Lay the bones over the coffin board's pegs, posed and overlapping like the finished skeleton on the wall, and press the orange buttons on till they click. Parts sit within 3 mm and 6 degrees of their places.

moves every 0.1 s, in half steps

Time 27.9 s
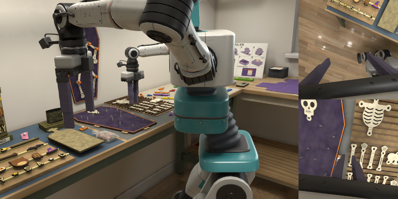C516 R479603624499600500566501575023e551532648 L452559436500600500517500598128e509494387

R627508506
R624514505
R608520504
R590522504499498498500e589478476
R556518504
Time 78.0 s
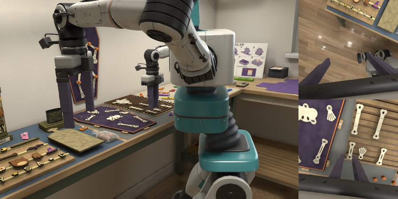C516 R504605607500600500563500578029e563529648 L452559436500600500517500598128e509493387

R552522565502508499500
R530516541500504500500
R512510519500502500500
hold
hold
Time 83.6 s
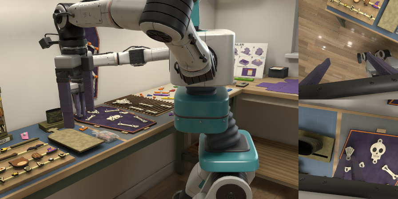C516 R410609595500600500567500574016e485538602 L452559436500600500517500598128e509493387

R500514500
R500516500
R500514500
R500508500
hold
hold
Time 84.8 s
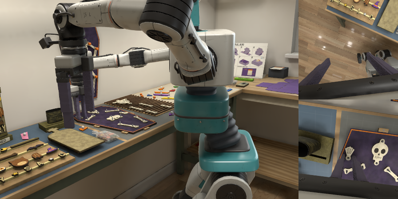C516 R410612595500600500567500574024e485540602 L452559436500600500517500598128e509493387

R501470502
R508456511
R520456530
R539472556
R556490581499500498540e554494585
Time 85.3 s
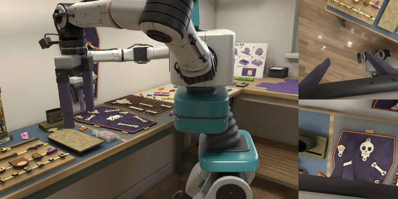C516 R416603604500600500567500574024e490537611 L452559436500600500517500598128e509493387

R568500595499500498540
R571500601500498500540
R572500602500498500540
R572500602499500498540
R572502602499500498532
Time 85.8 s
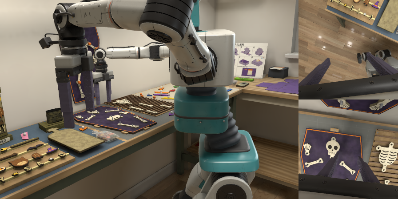C516 R436603632500600500566500575064e509537633 L452559436500600500517500598128e510493387

R572502602
R572508602e563490539
R570514599
R561518586
R550522569
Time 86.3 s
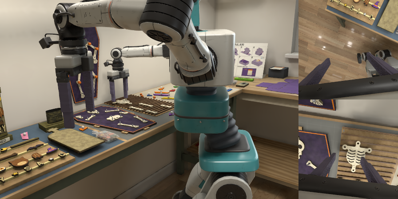C516 R454607658500600500566501575086e527536643 L452559436500600500517500598128e509493387

R529518543
R513512520
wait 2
R500500500
hold
R500500500500498500500
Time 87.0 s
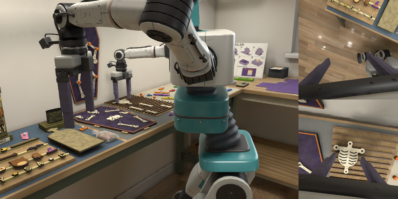C516 R457609662500600500566500575086e530536644 L452559436500600500517500598128e509493387

R500506500
R500510500
R500514500
R500514500
R500510500
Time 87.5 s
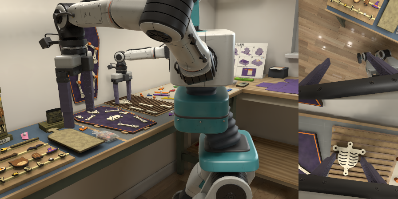C516 R457612662500600500566500576086e530537644 L452559436500600500517500598128e509493387

R499504498
hold
hold
R500500500500498500479
hold
hold
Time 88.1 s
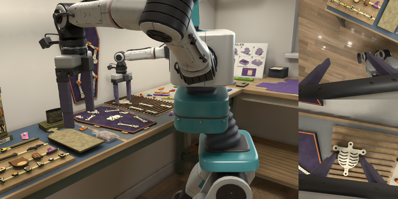C516 R457612662500600500565500576086e530538644 L452559436500600500517500598128e509493387

hold
hold
hold
hold
R500500500500500500493
hold
R500500500500500500504
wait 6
R500488500
R499474498
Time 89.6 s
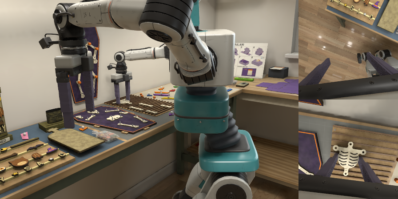C516 R457611662500600500565500576070e530537644 L452559436500600500517500598128e509493387

R496460488
R491456475
R481470447
R471488418
R464500401e471502488
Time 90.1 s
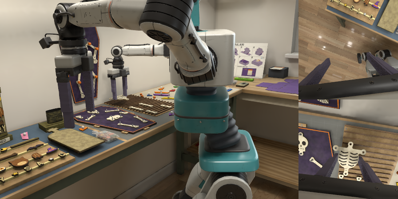C516 R454603653500600500565500576070e528536643 L452558436500600500517500598128e509493387

R462502393499502498500e459500483
R461500392
R461502392
R463508391
R465512394
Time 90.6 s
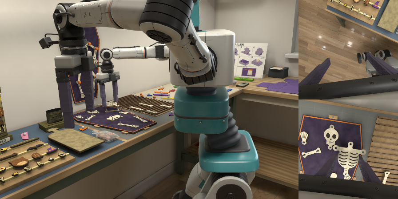C516 R442604621501600500566499575070e515537637 L452559436500600500517500598128e509493388

R469514410
R475514432e463504472
R486510460
R493506483
R498504496
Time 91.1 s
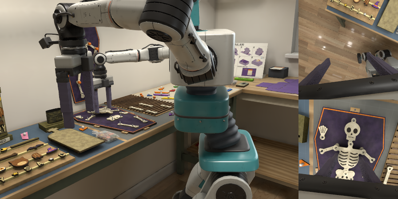C516 R437607605501600500566500575070e507539631 L452559436500600500518500598128e509493387

hold
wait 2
R501502502
R499506503501498502500
R500508500
R500510500500500500500
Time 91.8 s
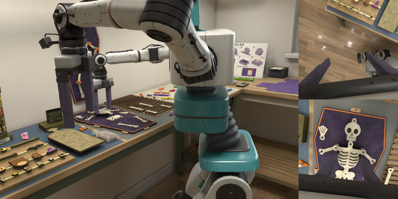C516 R437608605500600500565500576070e508539631 L452559436500600500517500598128e509493387

R500512500
R500512500
R500510500
R500508500
R500506500
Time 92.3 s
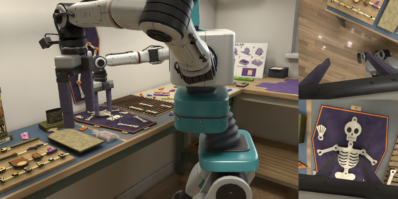C516 R437611605500600500565500576070e507541631 L452559436500600500517500598128e509493387

hold
hold
R500500500500500500510
R500500500500500500509
hold
hold
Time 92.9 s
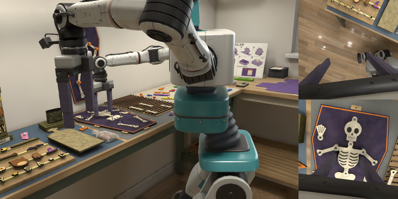C516 R437611605500600500565500576080e507541631 L452559436500600500517500598128e509493387

R500498500
R500488500
R503474501
R516464505
R533464512
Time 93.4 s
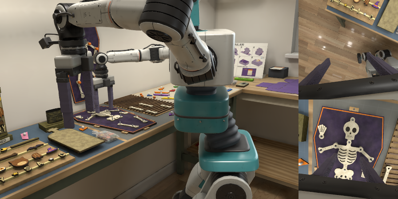C516 R439605606500600500565500576079e509539632 L452559436500600500517500598128e509493387

R560476520
R585490528500500500460
R601500533500500500460
R609502535499500498460
R612500536
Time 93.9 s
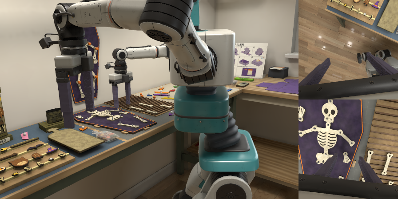C516 R464603614499600500565500576062e530537644 L452559436500600500517500598128e509493387

R612500536499500498460
R610502537499500498476
R609502535
R609502535
R609502535
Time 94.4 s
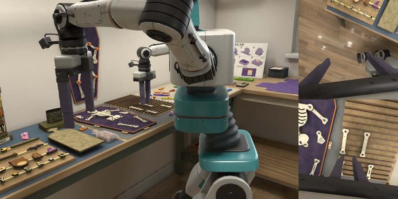C516 R491603623499600500565501576028e562529648 L452559436500600500517500598128e509493387

R609508535e613464479
R606516535e608468468
R590520530
R568520523
R541516513501502497500
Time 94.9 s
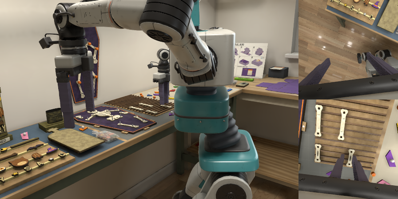C516 R518608632500600500565500576028e589520640 L452558436500600500517500598128e509493387

R517510507
hold
R501502502500500500500
hold
hold
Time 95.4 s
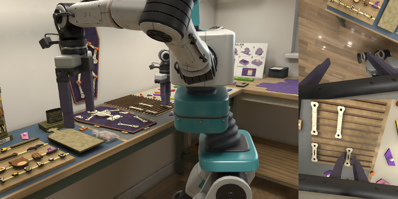C516 R519609632500600500566500575028e591519640 L452559436500600500517500598128e509493387

R500504500
R500510500
R500512500
R500512500
R500510500
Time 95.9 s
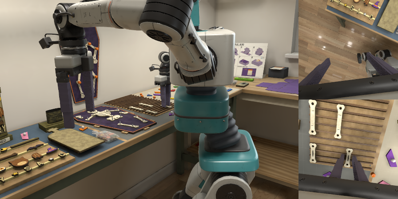C516 R519611632500600500566500575028e590519640 L452559436500600500517500598128e509493387

R500506500
hold
hold
R500500500500498500481
hold
hold
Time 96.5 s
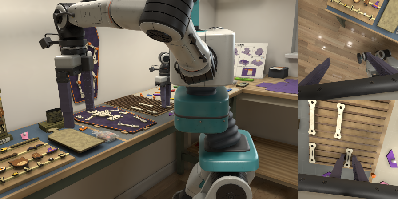C516 R519612632500600500565500576028e590519640 L452559436500600500517500598128e509493387

hold
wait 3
R500500500500500500495
hold
hold
R500486500
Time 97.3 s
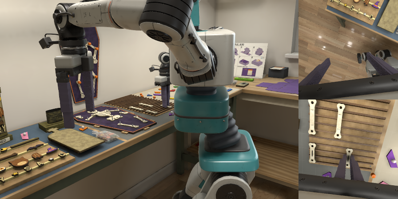C516 R519612632500600500565500576013e590519640 L452559436500600500517500598128e509493387

R498472501
R492462497500490500500
R481458494500476500500
R463472490500452500500
R443490487500430500500
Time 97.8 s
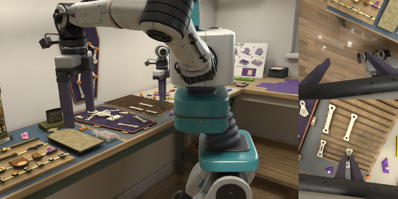C516 R513603631500600500543500590013e588520641 L452559436500600500517500598128e509493387

R433500483499416498500
R427500482500410500500
R425500483501408502500
R425500483501406502500
R425502483500404500500
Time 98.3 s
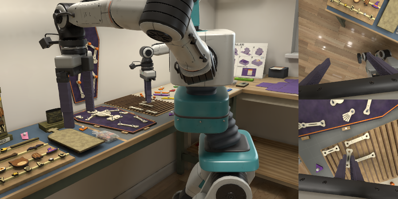C516 R495603627500600500467500594013e567528648 L452559436500600500517500598128e509493387

R425500483500404500500
R424500481501406502500e422520502
R424500481501406502500
R425500483501406502500
R425502483501406502500
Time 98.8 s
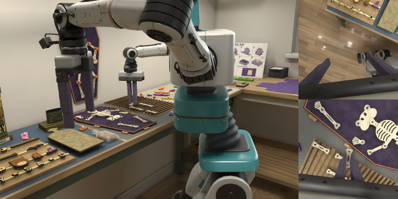C516 R473603621501600500403501525013e545534648 L452559436500600500517500598128e509493387

R425506483501406502500
R430512483501408502500
R440514484501422502500
R451514489500440500500e455506483
R472510494498464501500e475498491
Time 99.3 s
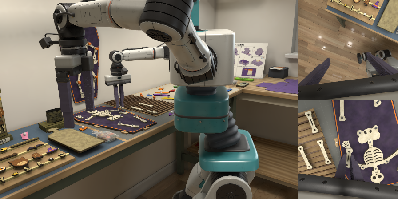C516 R456606617501600500410501456013e527538643 L452558436500600500517500598128e509493387

R487506498499484503500
hold
hold
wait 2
R502502499
R502504499
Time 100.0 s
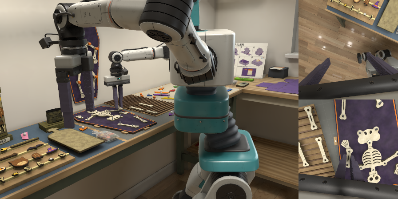C516 R456607617500600500412500452013e527537642 L452559436500600500517500598128e509493387

R500506500
R500508500
R500510500500498500500
R500512500
R500512500
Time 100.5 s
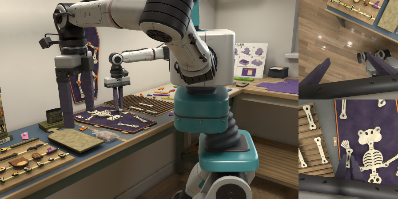C516 R456609617500600500412500452013e527538642 L452559436500600500517500598128e509493387

R500512500
R500508500
R500506500
hold
hold
R500502500500500500510
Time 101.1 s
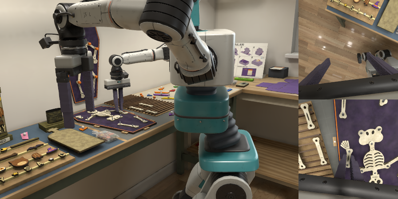C516 R456611617500600500412500452013e527539642 L452559436500600500517500598128e509493387

R500502500500500500508
hold
hold
R500496500
R500486500
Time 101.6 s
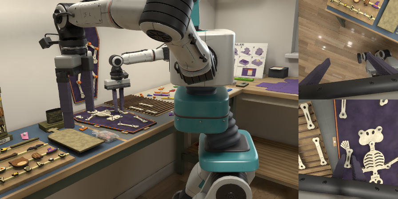C516 R456611617500600500412500452021e527539642 L452559436500600500517500598128e509493387

R504474503
R515468508500494500500
R532468515500484500500
R559480526500472500500
R579496535499464498506
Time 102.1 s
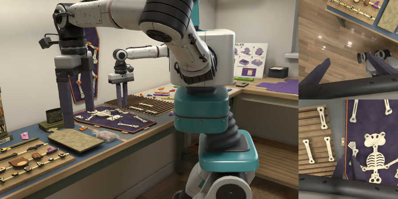C516 R463604620499600500419500442021e534536645 L452559436500600500517500598128e509493387

R580510537499464498500
R568518530500468500500
R543520518500480500500
R518518509499492498500
R505510504
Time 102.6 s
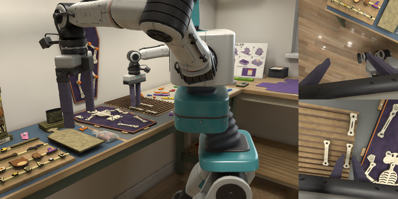C516 R478608627499600500434500425027e550533648 L452558436500600500517500598128e509493387

R500504500
hold
hold
R502504499
R502510499
R502512499
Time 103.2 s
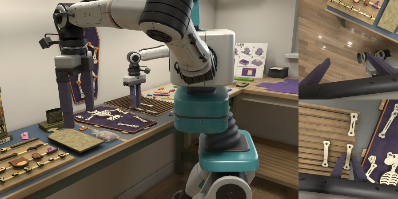C516 R478609627500600500435500424027e550534648 L452559436500600500517500598128e509493387

R500512500
R500510500
R500506500
hold
hold
R500500500500500500481
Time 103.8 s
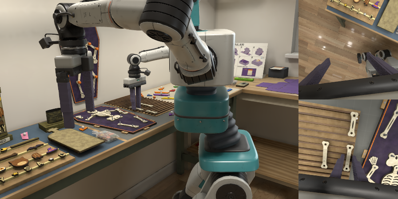C516 R478612627500600500434500424027e550534648 L452559436500600500517500598128e509493387

hold
hold
hold
hold
hold
R500486500500500500495
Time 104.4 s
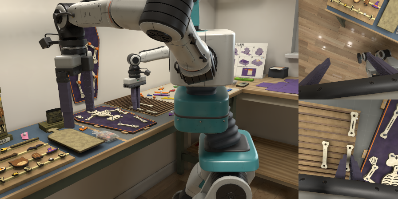C516 R478612627500600500434500424012e550534648 L452559436500600500517500598128e509493387

R500472500500502500500
R498460496500512500500
R496460488502526499500
R494474476502550499500
R490490464500574500500
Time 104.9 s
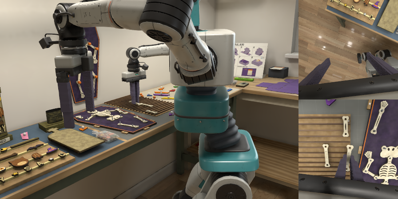C516 R477603624500600501420500440012e548533648 L452559436500600500517500598128e509493387

R489500458500588500500
R490502455500594500500e470504495
R489500454500596500500e470502495
R487500455498598501500e469506493
R487500455498598501500e469506493
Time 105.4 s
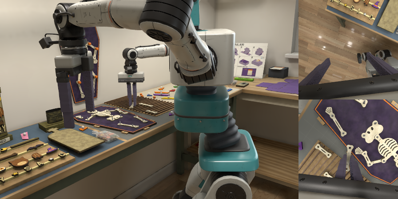C516 R475603613500600500401500514012e541535647 L452558436500600500517500598128e509493387

R488500456500598500500
R490500455500598500500
R489502454500598500500
R487506455500598500500
R488510456500596500500
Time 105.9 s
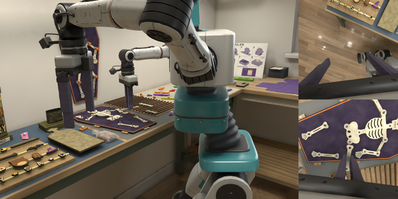C516 R471604600500600501460499592012e531538644 L452558436500600500517500598128e509493387

R491514462498584501500e474510489
R493514470498566501500e479506491
R495510482498540501500
R499508494500518500500
R500504500
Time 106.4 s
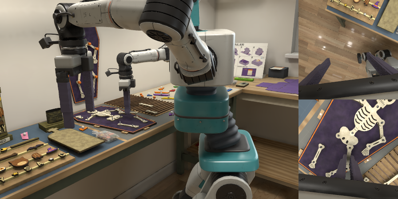C516 R470607593500600500510500600012e527540642 L452559436500600500517500598128e509493387

hold
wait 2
R500502500
R500506500
R500510500
R500510500
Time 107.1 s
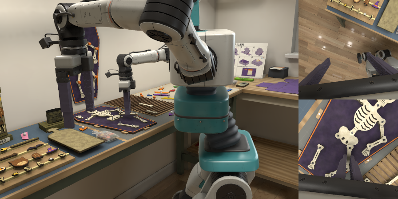C516 R470608593500600500510500599012e527540642 L452559436500600500517500598128e509493387

R500510500
R500512500
R500512500
R500508500
R500504500
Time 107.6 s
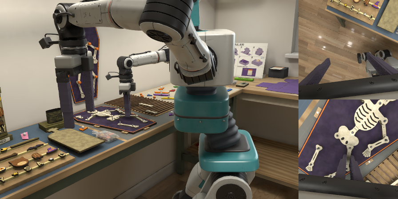C516 R470611593500600500510500599012e527541642 L452559436500600500517500598128e509493387

R500502500
hold
hold
R500500500500500500510
R500500500500500500508
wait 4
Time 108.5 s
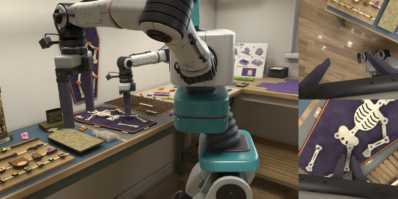C516 R470611593500600500510500599020e527541642 L452559436500600500517500598128e509493387

R500494500
R500480500
R505466509500504500500
R512462527500510500500
R523470553500518500500
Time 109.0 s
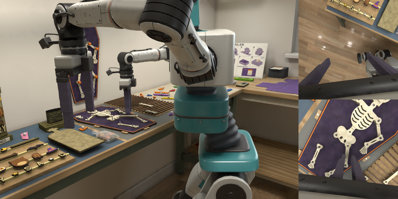C516 R470606595500600500512500599020e529539643 L452559436500600500517500598128e509493387

R536486581500528500500
R543498599499536498507
R548500608499540498500
R547504611500540500500
R549512610502540499500
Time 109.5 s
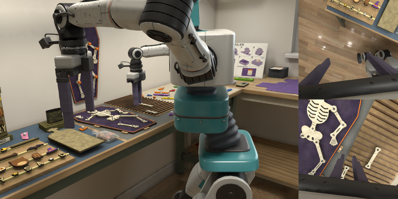C516 R482604622500600499545500589027e553533648 L452559436500600500517500598128e509493387

R544518601502536499500
R537522587500530500500
R525520561500522500500
R512512532502512499500
R506506511
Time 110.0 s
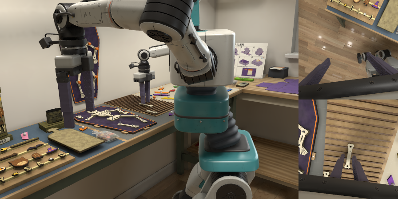C516 R491608641500600499565500576027e565529648 L452558436500600500517500598128e509493387

R501504502
hold
hold
hold
R500504500
R500510500
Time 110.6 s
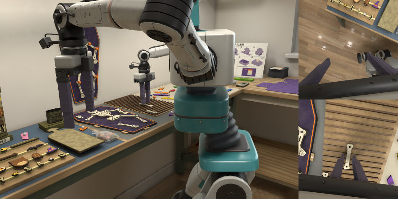C516 R491609642501600500566500576027e565529648 L452559436500600500517500598128e509493387

R500512500
R500512500
R500510500
R499506498
hold
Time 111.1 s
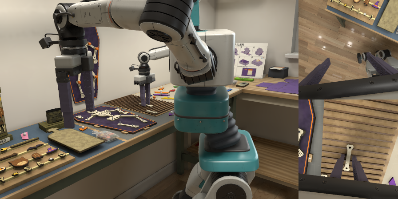C516 R491612642501600500566500576027e564529648 L452559436500600500517500598128e509493387

hold
R500500500500500500481
hold
hold
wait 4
R501500502500500500495
